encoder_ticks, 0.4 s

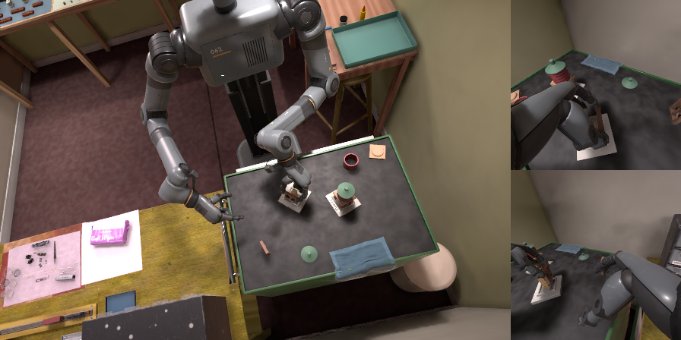R joints -3 34 -4 115 69 -61 18, 510 -184 116, -12 69 -71, 98 18 1, 55, tips 17 -2 124, 28 94 125, 6 44 75, -13 40 67. L joints 15 14 -47 109 -12 -94 114, 523 31 95, 24 -39 -89, -59 -78 19, 29, tips 16 -13 123, 26 -72 125, 6 -45 64, -13 -42 57. Torso joints 862. Base. Camera 872 -16 1167, -41 -5 -91, 25 95 -17
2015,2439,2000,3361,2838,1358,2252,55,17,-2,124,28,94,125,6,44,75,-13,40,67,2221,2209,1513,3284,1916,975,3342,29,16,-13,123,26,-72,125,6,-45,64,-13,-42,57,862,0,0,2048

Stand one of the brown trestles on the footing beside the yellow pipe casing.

2015,2439,1999,3360,2838,1358,2252,55,17,-2,124,28,94,125,6,44,76,-13,41,67,2213,2215,1509,3275,1914,993,3348,14,19,-25,122,25,-61,123,6,-45,64,-13,-43,56,863,0,0,2048
